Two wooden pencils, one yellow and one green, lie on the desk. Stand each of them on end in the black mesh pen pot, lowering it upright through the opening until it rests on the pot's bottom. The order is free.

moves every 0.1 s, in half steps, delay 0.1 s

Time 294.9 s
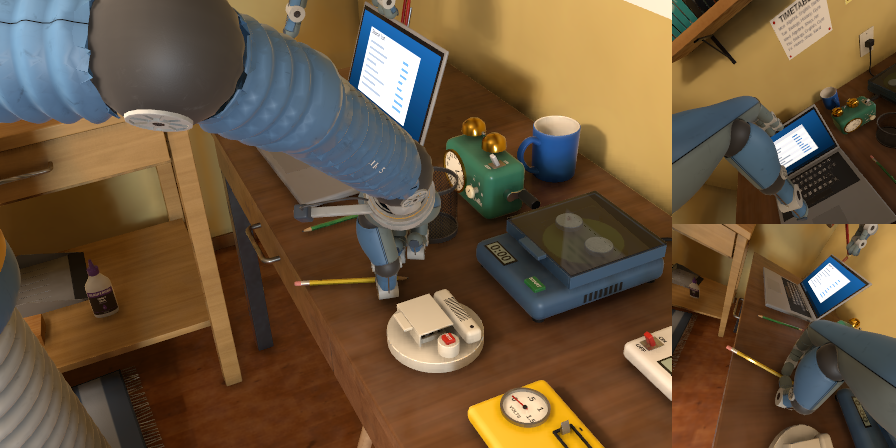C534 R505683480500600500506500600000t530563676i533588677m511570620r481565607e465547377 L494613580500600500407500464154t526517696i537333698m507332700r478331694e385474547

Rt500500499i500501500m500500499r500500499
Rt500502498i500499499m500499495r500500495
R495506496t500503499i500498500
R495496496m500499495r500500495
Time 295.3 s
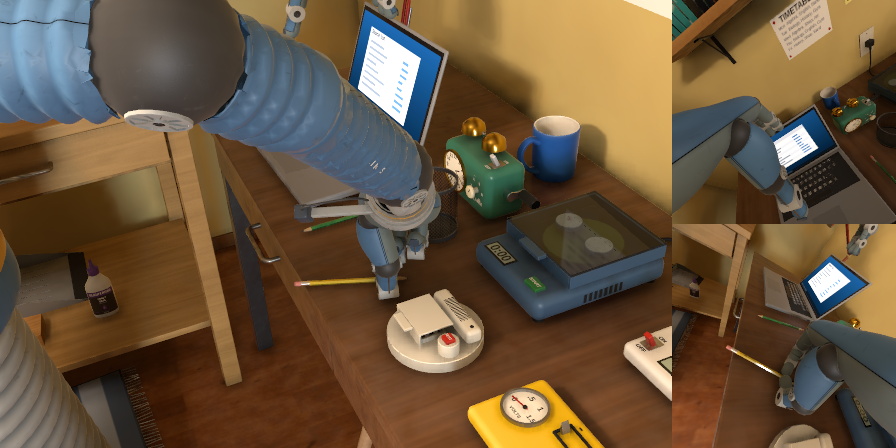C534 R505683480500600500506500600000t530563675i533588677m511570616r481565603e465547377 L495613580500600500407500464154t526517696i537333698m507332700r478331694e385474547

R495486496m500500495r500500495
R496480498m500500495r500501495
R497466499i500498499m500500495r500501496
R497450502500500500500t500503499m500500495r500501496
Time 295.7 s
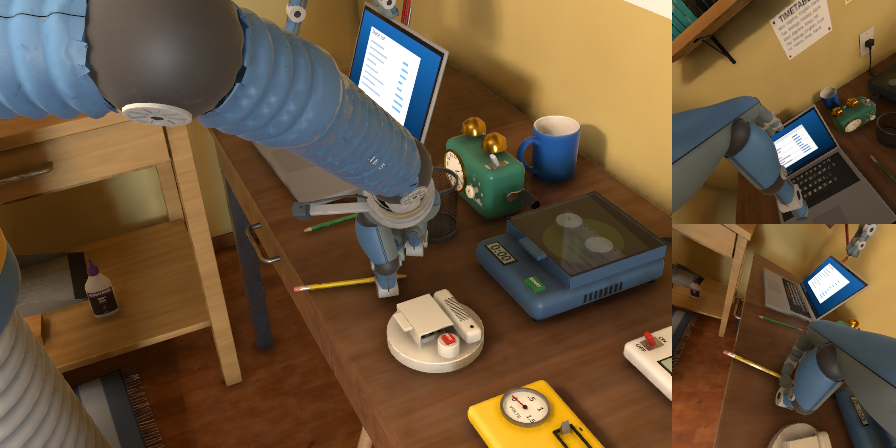C534 R505681479500600500506500600000t529563676i533588678m511569610r481565597e465545376 L495613580500600500407500464154t526517696i537333698m507332700r478331694e385473547

R497434502m500501496r500501497
R498416501m500501497r500502497
R498424501m500502498
R497448499
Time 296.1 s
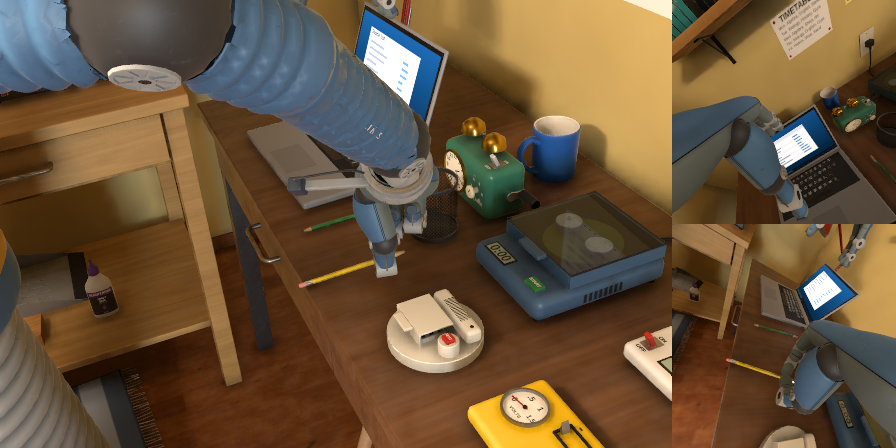C534 R505671480501600501506499600000t529564676i533587678m511570605r481567593e464538374 L494613581499600500407500464154t526517696i537333698m507332700r478331694e385473547

hold
hold
hold
R498500501
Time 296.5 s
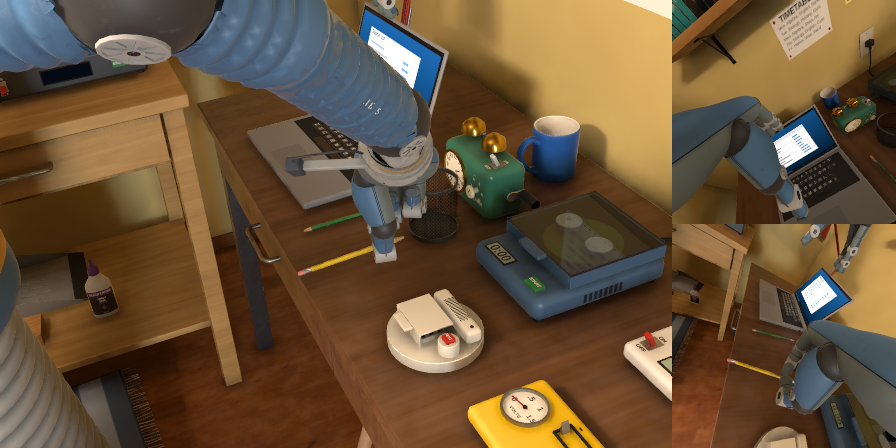C534 R505666479500600500506500600000t529564676i533587678m511572604r481568593e464533374 L495613580500600500407500464154t526517696i537333698m507332700r478331694e385473547

R497496502499500498500
R493476504499498491500
R490452506501498481500
R488422511503496468500
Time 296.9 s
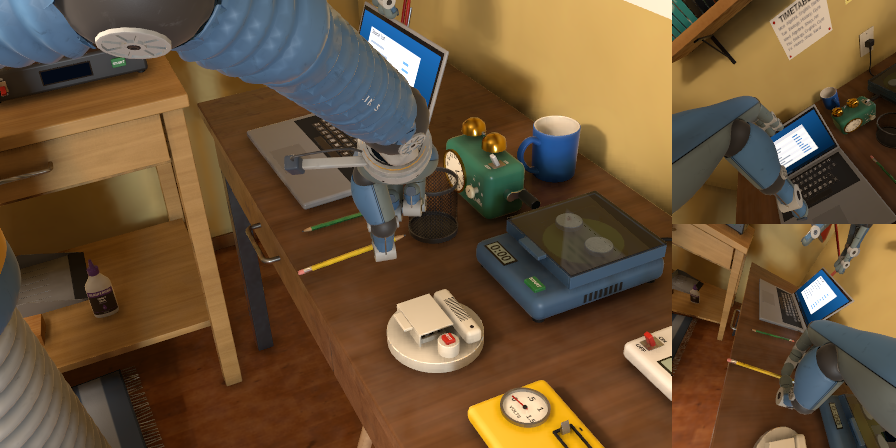C534 R505665480502600500505500600000t529564676i533587678m511572604r481568593e463532374 L495613580500600500407500464154t526517696i537333698m507332700r478331694e385473547

R489400518502494460500
R496392525502494455500
R502392531501492453500
R512398537499494454500
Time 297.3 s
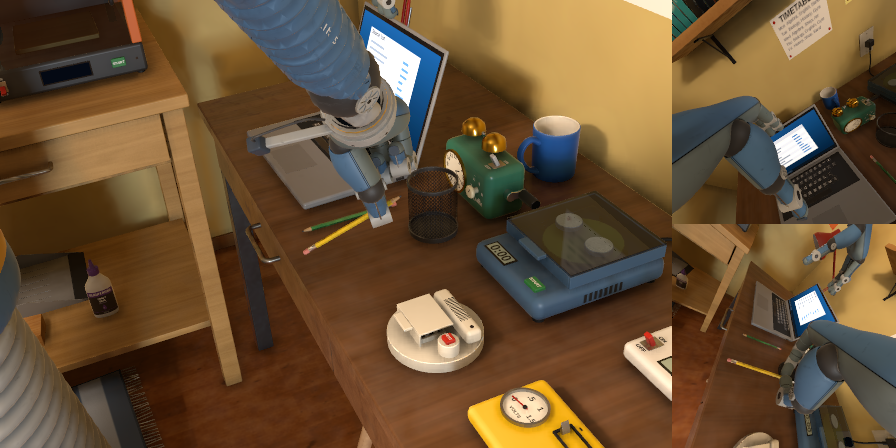C534 R505650482524597503503496600000t529564676i533587678m511572604r481568593e459513376 L494613580499600500407499464154t526517696i537333698m507332700r478331694e385473547

R519404540499492454500
R525412543498494453500
R531418545500494452500
R535428549500494452500
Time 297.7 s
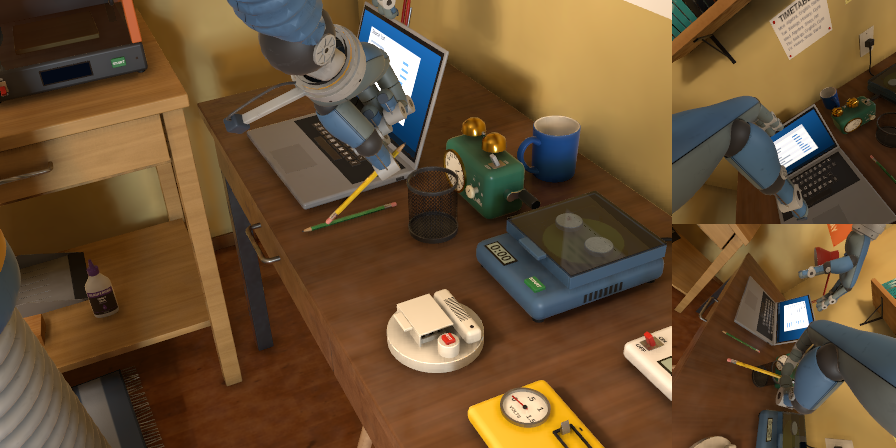C534 R510634489547588506498495600000t529564676i533587678m511572604r481568593e451491392 L495613580499600500407499464154t526517696i537333698m507332700r478331694e385474547

R537434552500494452500
R538444554500494452500
R538452554500494452500
R539464551500494449500
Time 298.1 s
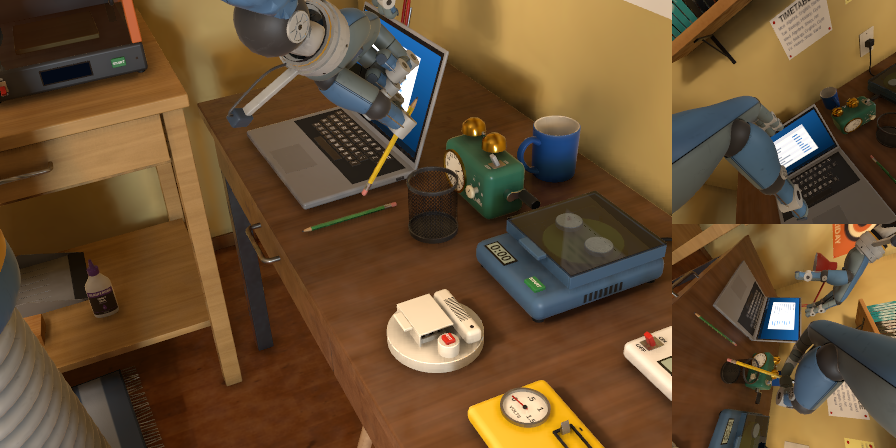C534 R517622497568573508494495600000t529564676i533587678m511572604r481568593e443481411 L494613581500600500407500464154t526517696i537333698m507332700r478331694e385474547

R537472552500494449500
R534484550500494449500i501497499
R531494549501494451500
R524502542502494455500
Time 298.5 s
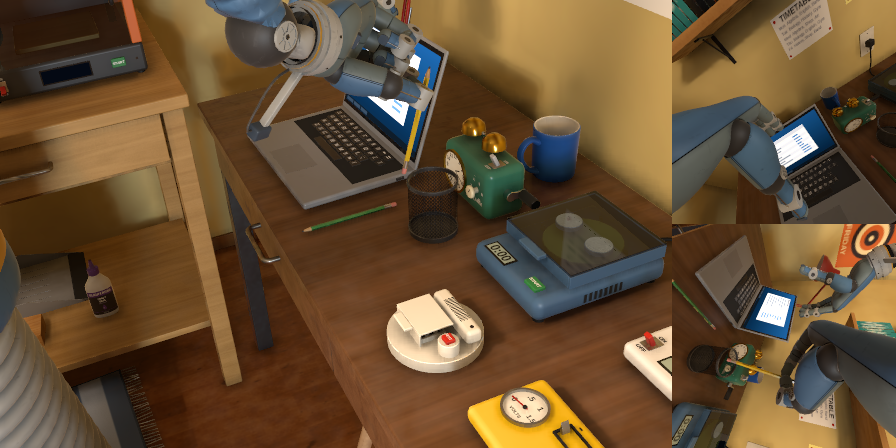C534 R525617505584553511489496599000t529564676i534587678m511572604r481568593e439481429 L494613581500600500407500464154t526517696i537333698m507332700r478331694e385474547

R517508534501496462500
R509508520501496474500
hold
hold
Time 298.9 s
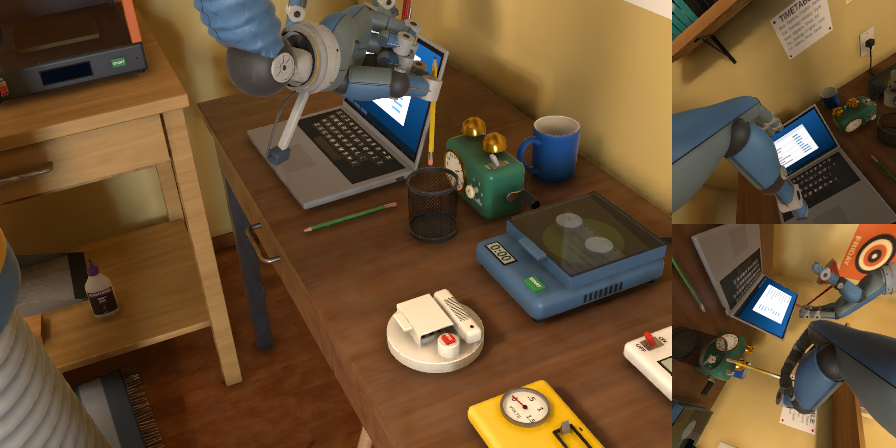C534 R528616510592535514486498599000t529564676i534587678m511572604r481568593e439489441 L494613581500600500407500464154t526517696i537333698m507332700r478331694e385473547

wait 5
R499502498
hold
R498502497
hold
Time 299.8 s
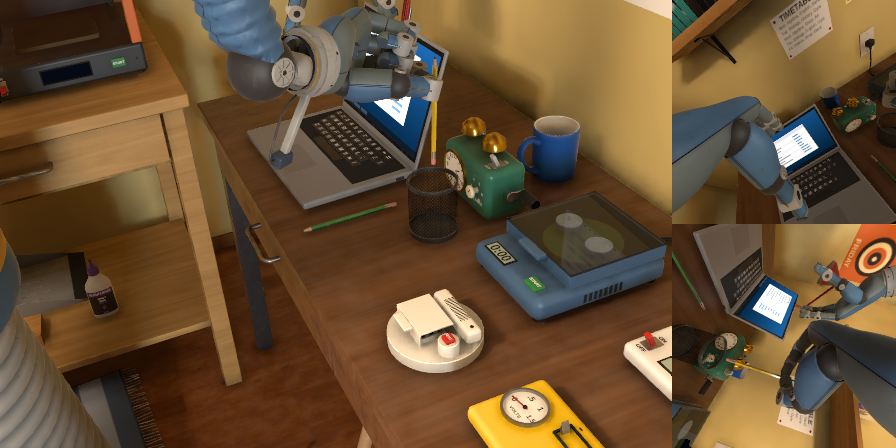C534 R528616511593534515485498599000t529564676i534587678m511572604r481568593e440491442 L494613581500600500407500464154t526517696i537333698m507332700r478331694e385473547

hold
R501528497502502496500e522536501
R504558495504502495500
R509594492505502497500
R512614489505500501500
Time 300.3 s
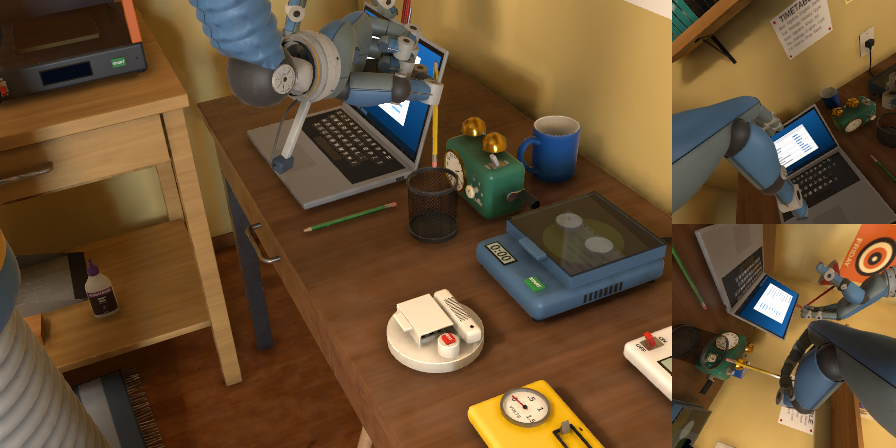C534 R529619510593533514486497599000t529564676i534587678m511572604r481568593e441494442 L494613581500600500407500464154t526517696i537333698m507332700r478331694e385473547

R515614487508500507500
R518606483510500513500
R518590480512500516500
R520574479513500518500
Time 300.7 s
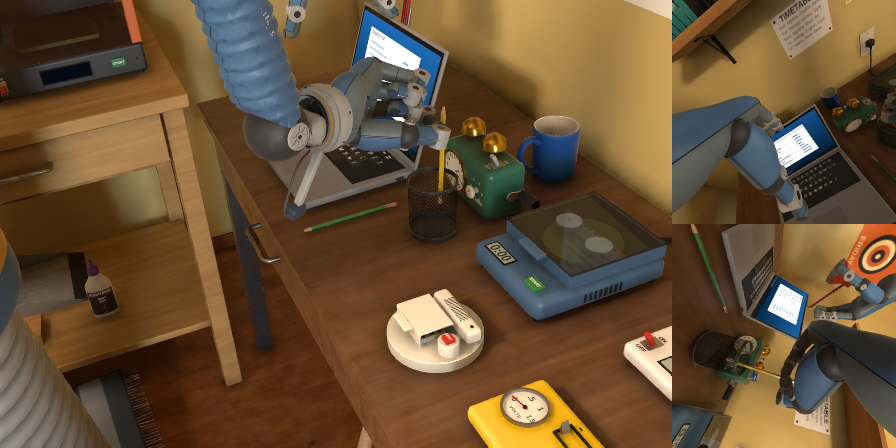C534 R531636509593535515486493599000t529564676i534587678m511572604r481568593e449510442 L495613581500600500407500464154t526517696i537333698m507332700r478331694e385473547

R513560483511498515500
R509548488509498511500
R503532494
hold
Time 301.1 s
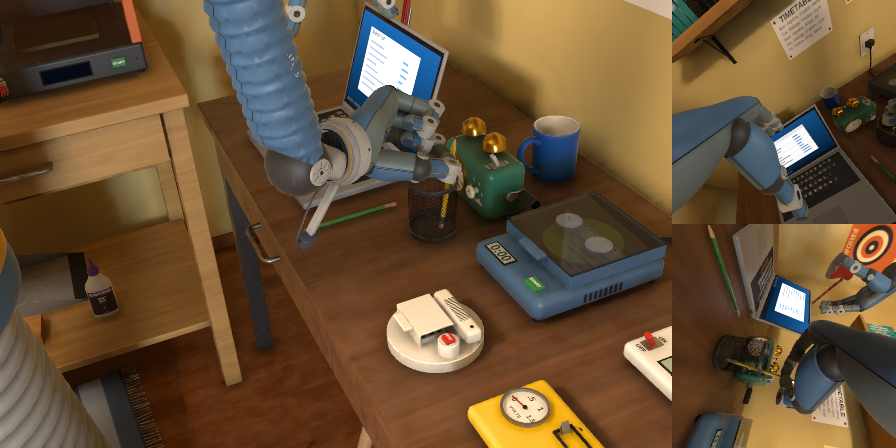C534 R534647506589541518487486598000t529564676i534587678m511572604r481568593e455519437 L494613581500600500407500464154t526517696i537333698m507332700r478331694e385473547

Rt502502499
hold
hold
hold
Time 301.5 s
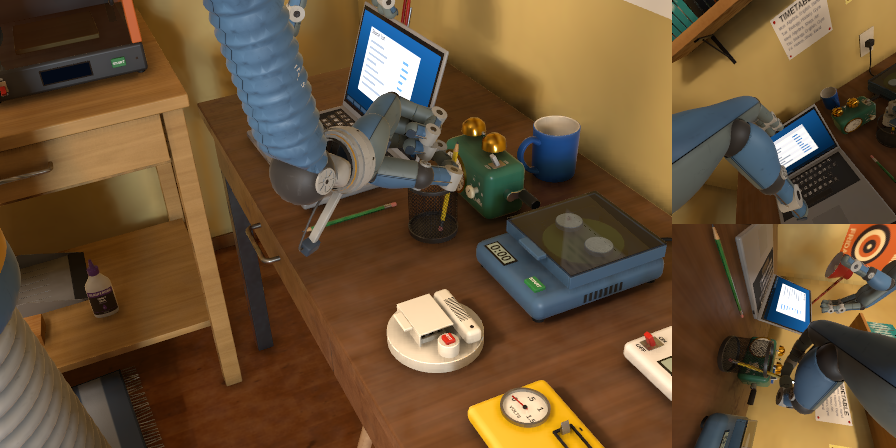C534 R534649506589542519487484598000t530564676i534587678m511572604r481568593e456521436 L494613581500600500407500464154t526517696i537333698m507332700r478331694e385473547

Rt500501500i500499499
Rt499500500i500501500
Rt500498500i500502500
Rt500497500i500503500
Rt500491500i499508500m500499505r500498505
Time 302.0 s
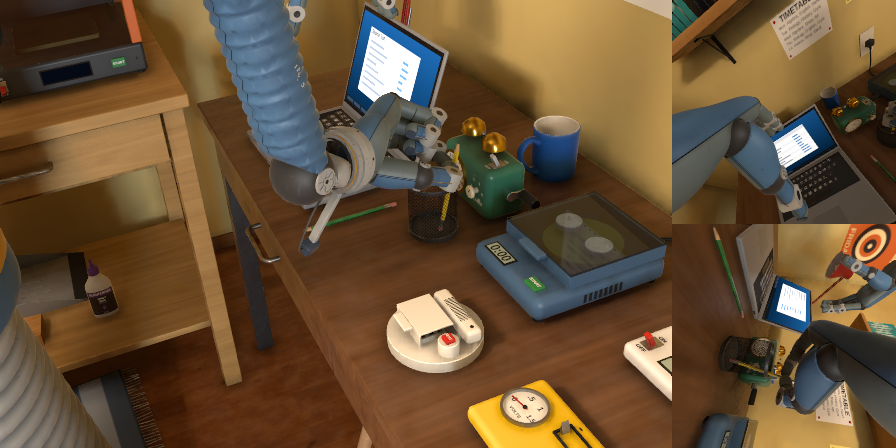C534 R534650506589542518487485598000t529563676i534588678m511572604r481568593e456521436 L494613581500600500407500464154t526517696i537333698m507332700r478331694e385473547

Rt500485501i498514500m500499509r500498508
Rt500487501m500499511r500498510
Rt500492500m500500509r500499508
hold
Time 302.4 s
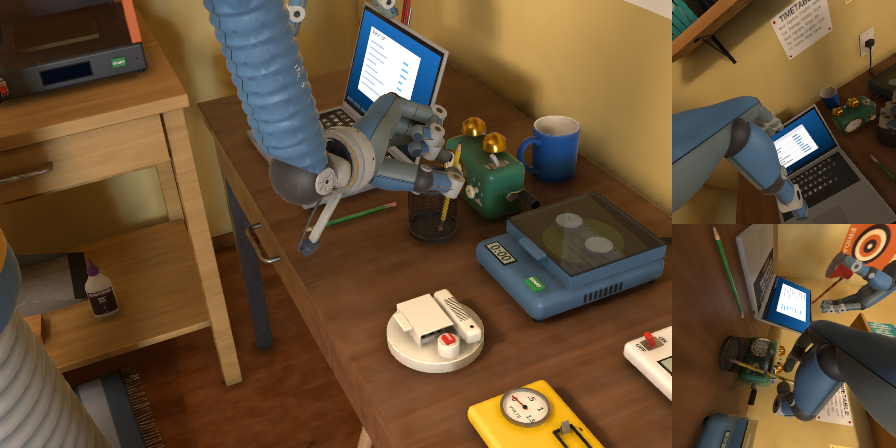C534 R534650506589542518487485598012t529548677i532602678m511570615r481565602e456521436 L494613581500600500407500464154t526517696i537333698m507332700r478331694e385473547

Rm499500503r500500503
hold
Rm500500501
R493500500m500500501e502504496
R485500497e502502496
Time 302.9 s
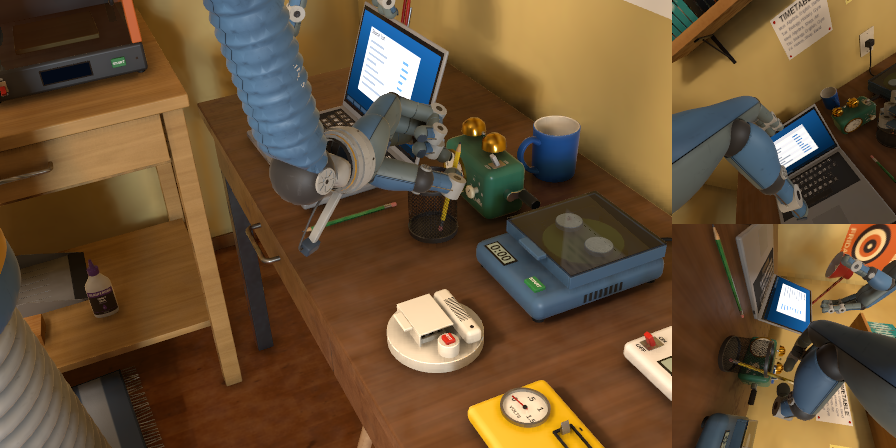C534 R534650506589542518487485598014t529546676i532603678m511570619r481565606e456521436 L494613581500600500407500464154t526517696i537333698m507332700r478331694e385473547

R470498496e498494501
R453494495498500501500e494486506
R435490499492500507500e484462509
R420484505488498519500e474432511
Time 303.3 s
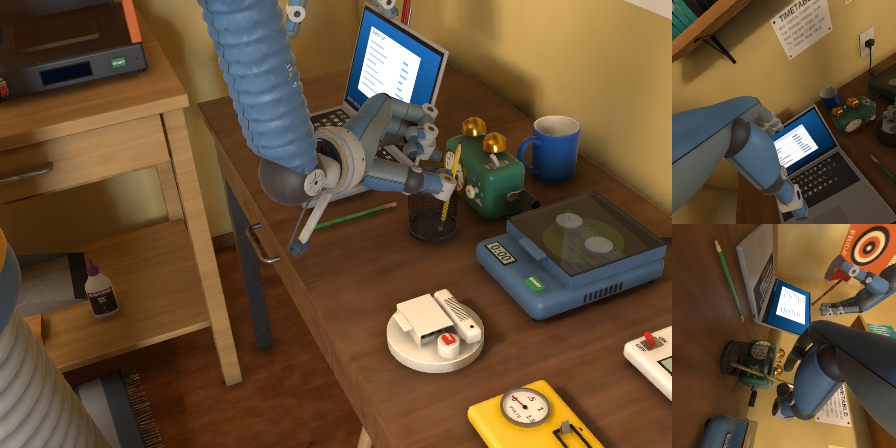C534 R530649505589543518487485598014t529546676i532603678m510570620r481565606e455520436 L494613581500600500407500464154t526517696i537333698m507332700r478331694e385473547

R413482513481496532500e462408510
R417486520477496541500e458402508
R425492527473496546500e457410506
R435500535473498546500e464428502
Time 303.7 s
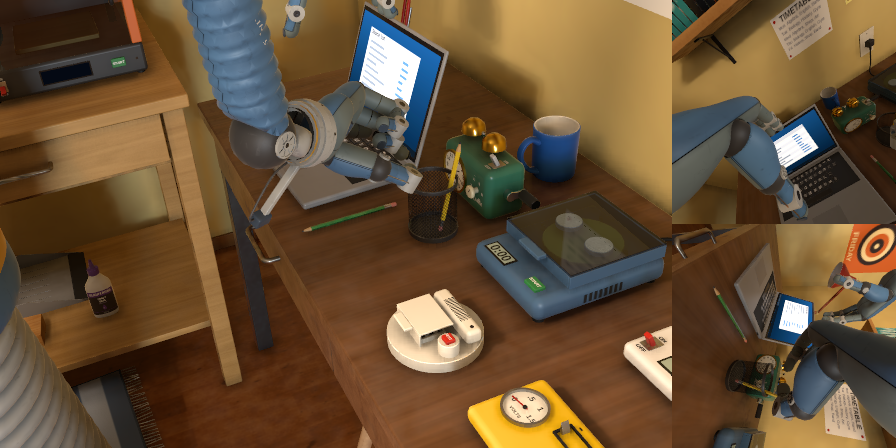C534 R517648507581557515487492599014t529546676i532603678m510570620r481565606e451508438 L494613581499600500407499464154t526517696i537333698m507332700r478331694e385473547

R444506539474498547500e476450495
R452510544476498546500e496474481
R462516545477498548500
R470524548480498549500
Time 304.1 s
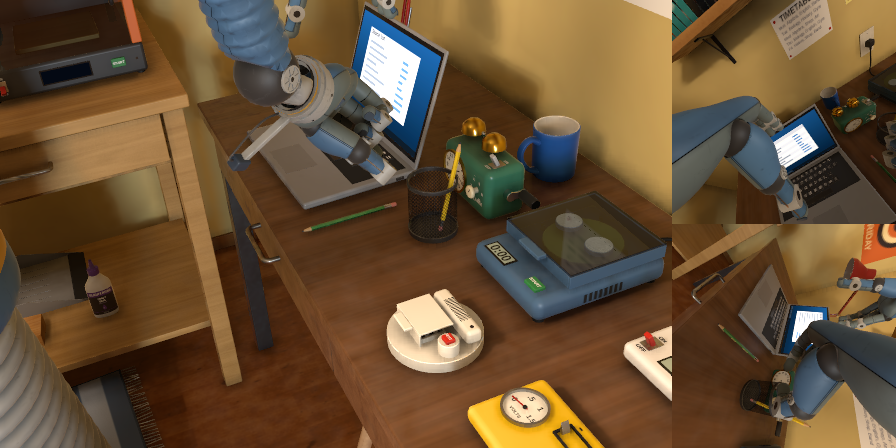C534 R507650513564577505487504599014t529546676i532603678m510570620r481565606e445497440 L494613581500600500407500464154t526517696i537333698m507332700r478331694e385474547

R480532549482500549500
R488538546487500549500
R499544542492500551500
R507550535500500551500
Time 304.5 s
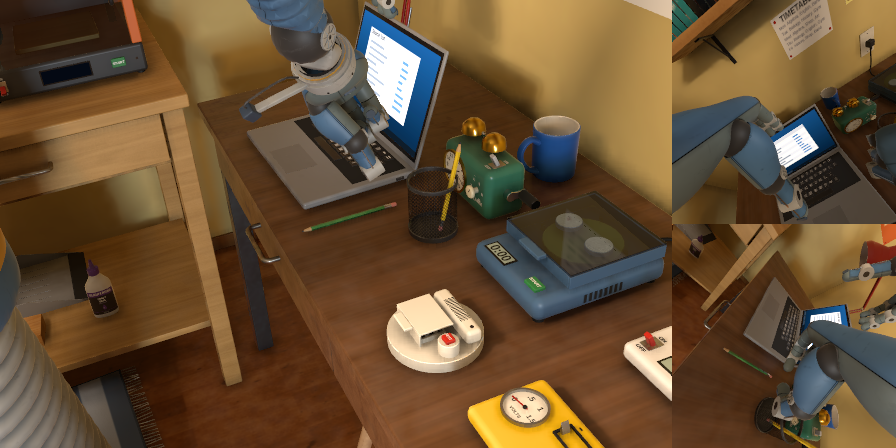C534 R502656521541591495484513598014t529546676i532603678m510570620r481565606e451503434 L494613581500600500407500464154t526517696i537333698m507332700r478331694e385473547

R518556527504500551500
R524564518509500551500
R528568512513500546500
R525568504515500538500
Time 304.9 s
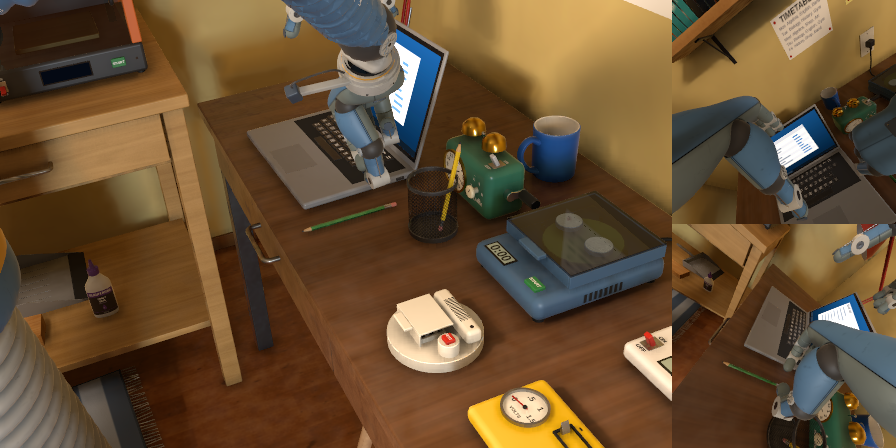C534 R503665527514599493480510598014t529546676i532603678m510570620r481565606e462531422 L494613581500600500407500464154t526517696i537333698m507332700r478331694e385473547

R521558500516502523500
hold
hold
R499506498
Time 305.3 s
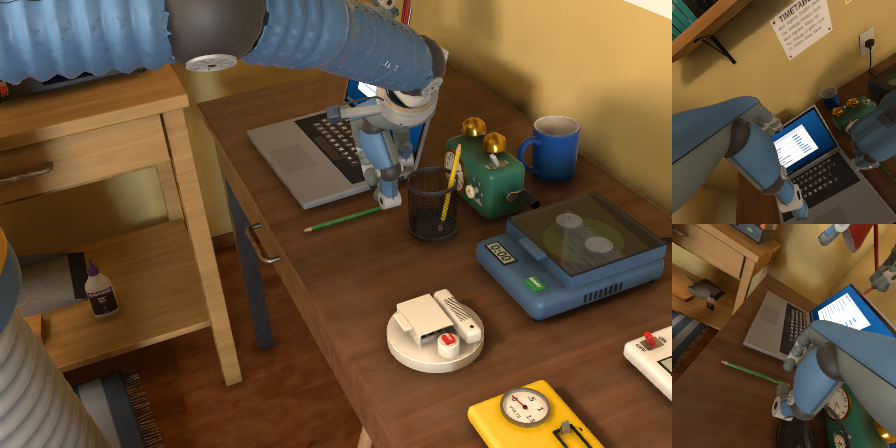C534 R505673527499600499480501598014t529546676i532603678m510570620r481565606e464554419 L495613581500600500407500464154t526517696i537333698m507332700r478331694e385473546

hold
L498502501
R499504498t500505500i500497501
R501522497t500502499i499499500m500500499
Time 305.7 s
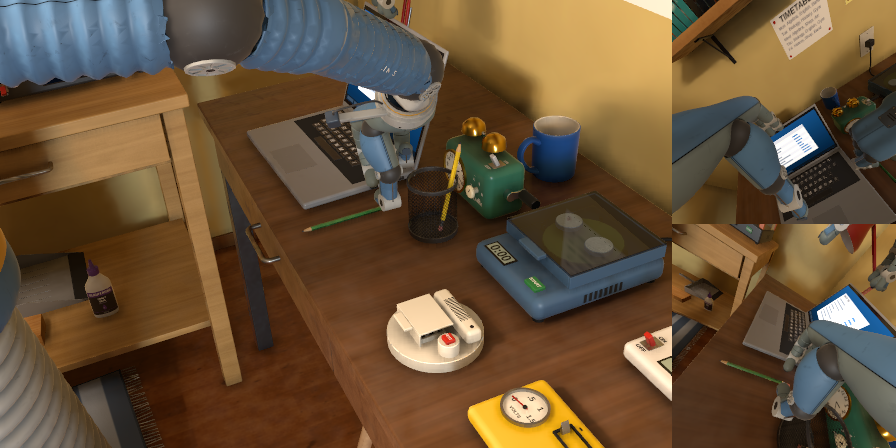C534 R506673527500600500480500598014t529546676i532603678m510570620r481565606e464554418 L494613581500600500407500464154t526517696i537333698m507332700r478331694e385473547

R501540497t500503499i500497499m500500495r500500496
R501552497t500498500i500499500m500500501r500500501
R499552498t500501500i500498500m500499500r500500499
R500540500m500500503r500500502
